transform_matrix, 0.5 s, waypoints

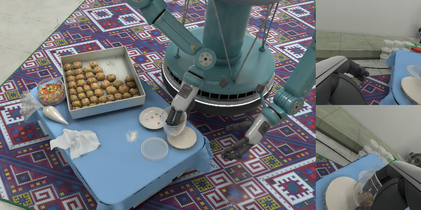R 414 -71 55, 10 -4 -99, 90 -41 11, 30, tips 15 24 124, 21 68 125, 4 70 125. L 428 90 38, 3 -75 -66, -100 -4 0, 95, tips 15 8 124, 21 -102 125, 4 -102 126. Camera 1102 39 851, -67 -18 -72, -28 96 2
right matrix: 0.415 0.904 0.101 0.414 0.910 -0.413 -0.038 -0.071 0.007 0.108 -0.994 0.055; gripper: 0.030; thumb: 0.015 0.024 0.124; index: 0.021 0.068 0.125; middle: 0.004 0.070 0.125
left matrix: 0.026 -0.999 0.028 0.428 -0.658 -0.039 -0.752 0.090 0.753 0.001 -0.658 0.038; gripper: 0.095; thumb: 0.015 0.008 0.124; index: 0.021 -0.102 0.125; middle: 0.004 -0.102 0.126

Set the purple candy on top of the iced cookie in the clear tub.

right matrix: 0.508 0.860 0.055 0.418 0.861 -0.507 -0.030 -0.075 0.002 0.063 -0.998 0.057; gripper: 0.015; thumb: 0.015 0.029 0.123; index: 0.021 0.066 0.125; middle: 0.004 0.067 0.125
left matrix: 0.026 -0.999 0.028 0.428 -0.658 -0.039 -0.752 0.090 0.753 0.001 -0.658 0.037; thumb: 0.015 0.008 0.125; index: 0.022 -0.102 0.126; middle: 0.004 -0.101 0.125
